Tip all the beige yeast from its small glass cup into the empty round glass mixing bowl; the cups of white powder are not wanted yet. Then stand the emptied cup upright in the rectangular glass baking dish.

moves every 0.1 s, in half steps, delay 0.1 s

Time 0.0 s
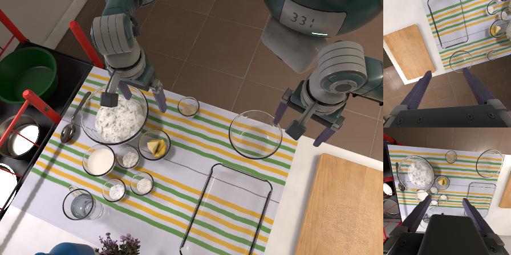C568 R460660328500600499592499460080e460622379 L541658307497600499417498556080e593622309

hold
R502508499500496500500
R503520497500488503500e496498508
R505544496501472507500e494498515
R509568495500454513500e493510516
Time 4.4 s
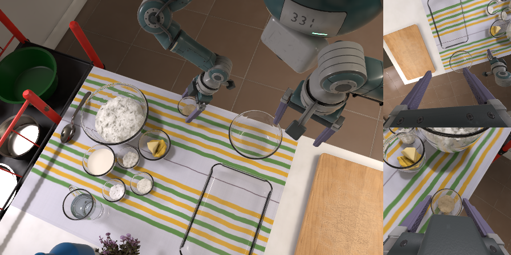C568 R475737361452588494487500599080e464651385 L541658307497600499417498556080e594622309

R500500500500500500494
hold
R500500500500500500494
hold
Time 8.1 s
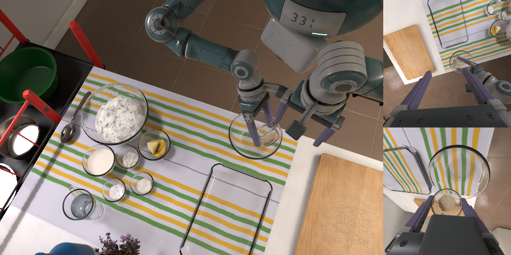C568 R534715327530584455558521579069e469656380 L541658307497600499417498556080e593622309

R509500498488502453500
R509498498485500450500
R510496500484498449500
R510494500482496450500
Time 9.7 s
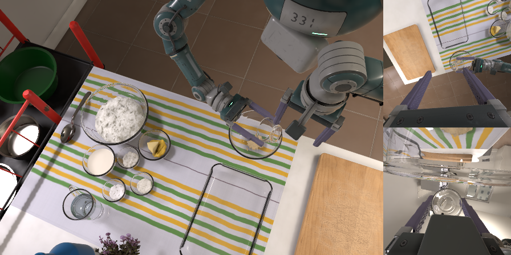C568 R538708326577497437563500578069e472665391 L541658307497600499417498556080e593622309

R502488499492500491500
R500492500495500494500
R500494500496500495500
hold
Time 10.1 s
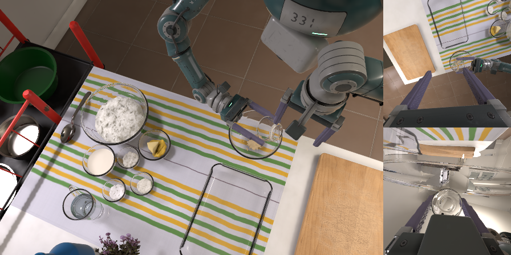C568 R538706326577489437563500578069e474667390 L541658307497600499417498556080e593622309

hold
hold
R500502500501500504500
R500502500502502509500
R499504498502504519500
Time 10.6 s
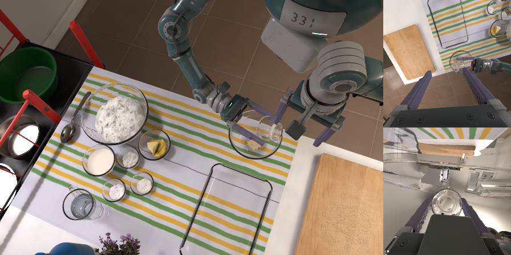C568 R538706325577488437563500578069e474667390 L541658307497600499417498556080e594622309

R497506497500508531500
R495508494495510548500
R492510491492510560500
R489510486489508566500
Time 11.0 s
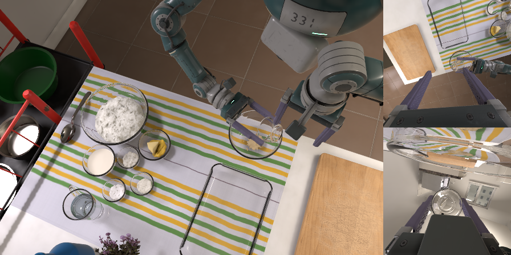C568 R537707325575504434566514574069e469663394 L541658307497600499417498556080e594622309

R486510483487506567500
R486510480486502568500
R486510480487496570500
R481512477490492573500e537544537
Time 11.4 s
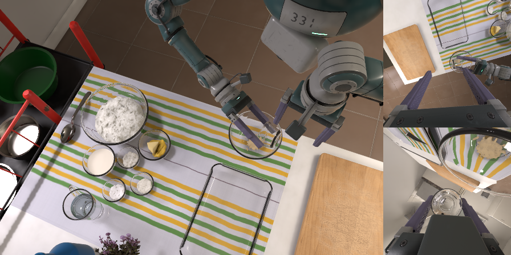C568 R535709321564530429555547569069e468663402 L541658307497600499417498556080e594622309

R471512467493490578500e531534503
R463512461497486582500e519518464
R457508450501480581500e505496427
R456508446507472579500
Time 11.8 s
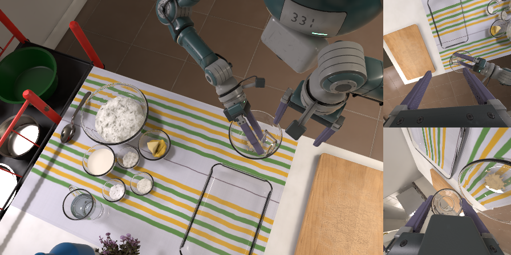C568 R530711316546556431517571569069e473669403 L541658307497600499417498556080e593622309

R455508444511466574500
R455508441509464568500
R455506441508460561500
R458506442507458556500
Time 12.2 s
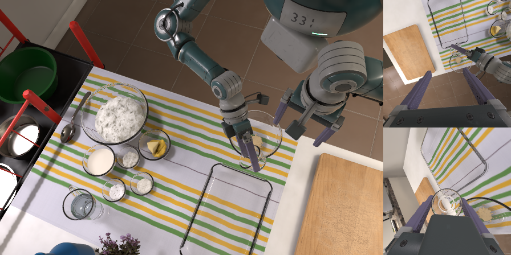C568 R522712305525578442467563570069e474664384 L541658307497600499417498556080e593622309

R460510445506456552500
R464518449502454547500
R469528456500452544500
R473536460497452541500
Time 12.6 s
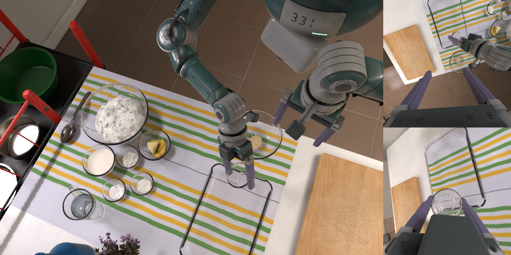C568 R514715293511587451428541556069e478656369 L541658307497600499417498556080e593622309

R478542466496454539500
R479548471497456538500
R484546477498460532500
R489542483497466528500
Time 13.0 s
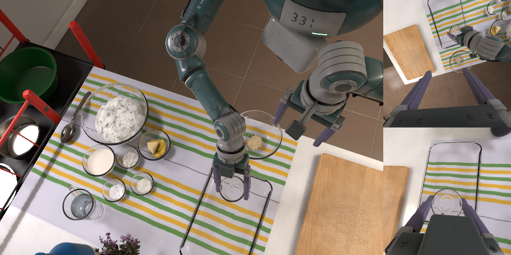C568 R509723286503588452406518528069e484655363 L541658307497600499417498556080e593622309

R492538491499474521500
R496536495501480517500
R499530498500488510500
R500524500499494506500
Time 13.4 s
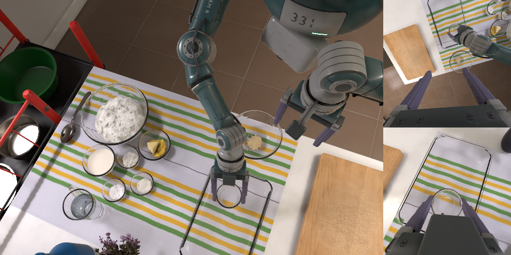C568 R507731284498588452400503509069e490656360 L541658307497600499417498556080e593622309

R498520501
R498516501
R500512500
hold
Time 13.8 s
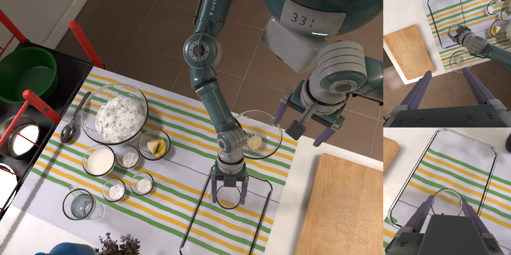C568 R507735284497587452400500506069e493658360 L541658307497600499417498556080e593622309

R500502500
hold
hold
R500500500500500500511
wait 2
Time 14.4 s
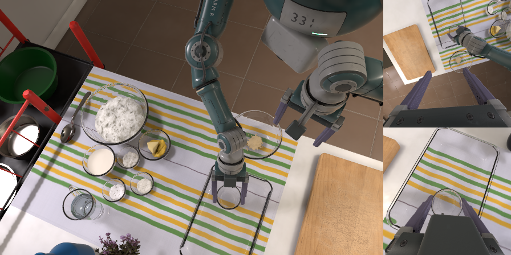C568 R507736284497587452400500506069e494658360 L541658307497600499417498556080e593622309

hold
hold
hold
R500498500
R500492503
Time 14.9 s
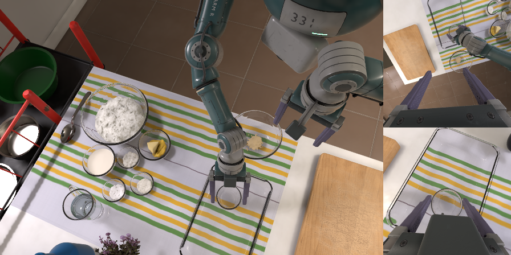C568 R507736284497587452400500506080e494658360 L541658307497600499417498556080e593622309

R499480508
R500464516
R502448522
R503430529
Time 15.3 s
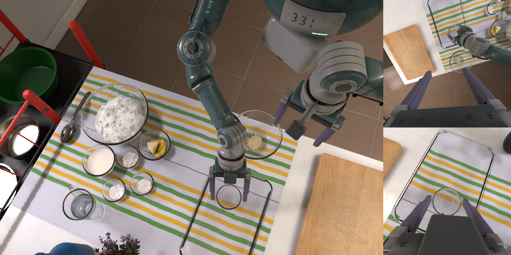C568 R507731286497587451400500506080e489657361 L541658307497600499417498556080e593622309

R502420534
R501418536
R501430530
R502450522
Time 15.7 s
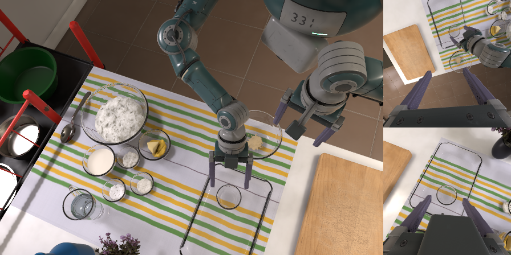C568 R508716292497587451400500506080e478651365 L541658307497600499417497556080e594622309

R503472513
R501486504
hold
R500500500
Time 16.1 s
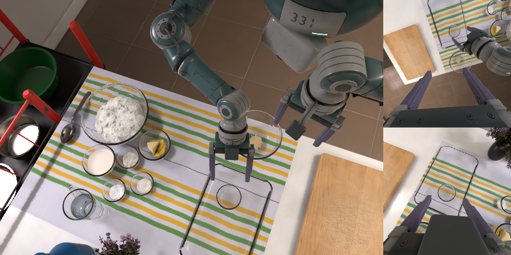C568 R508710295497587451400500506080e475647366 L541658307497600499417498556080e594622309

hold
hold
hold
hold
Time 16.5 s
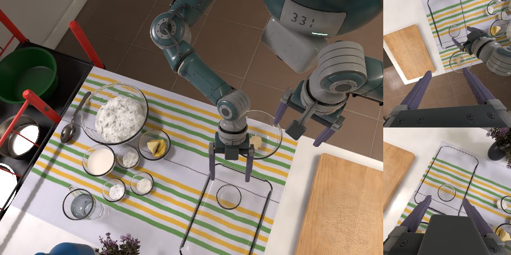C568 R508710295497587451400500506080e475647366 L541658307497600499417498556080e593622309

hold
hold
hold
hold
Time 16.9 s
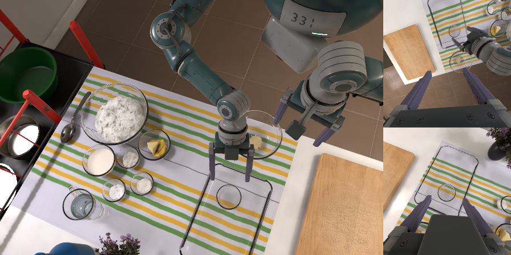C568 R508710295497587452400500506080e475647366 L541658307497600499417498556080e593622309

done
